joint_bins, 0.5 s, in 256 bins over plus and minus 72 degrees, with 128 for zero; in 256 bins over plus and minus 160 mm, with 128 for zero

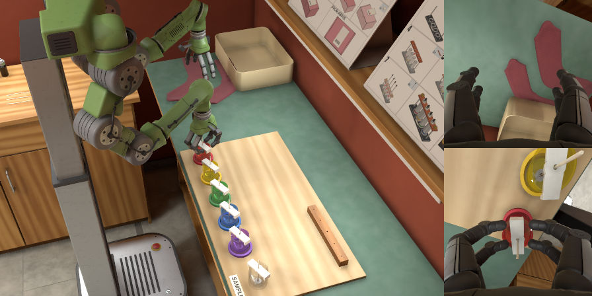R joints -30 -33 59 80 131 133 -42, 357 -36 74, 0 0 -100, -92 -39 0, 32, tips 18 -24 131, 18 24 130, -18 24 130, -18 -24 130. L joints 22 -22 80 53 122 145 26, 451 347 167, 0 0 -100, -26 97 0, 126, tips 18 74 147, 18 -74 146, -18 -74 147, -18 74 147. Torso joints 828. Base. Camera 8 -1431 1301, 22 73 -65, 95 -30 -2

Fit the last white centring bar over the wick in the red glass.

126 124 140 127 119 141 120 80 128 124 128 128 132 128 128 132 128 128 123 129 128 128 128 128 128 128 128 255 128 128 128 128 128 128 128 128 128 128 128 128 128 128 128 128
